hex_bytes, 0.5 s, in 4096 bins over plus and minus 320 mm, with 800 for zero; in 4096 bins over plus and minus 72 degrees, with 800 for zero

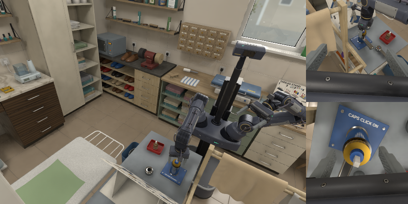R 224 881 620, 1 100 0, -100 1 9, 80. L 569 565 690, -80 53 -29, -34 0 94, 110. Base. Camera 993, 5 58 81, 100 -9 0

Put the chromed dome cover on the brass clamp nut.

7FD87D6A87FF825800464800800800800800800000800800800
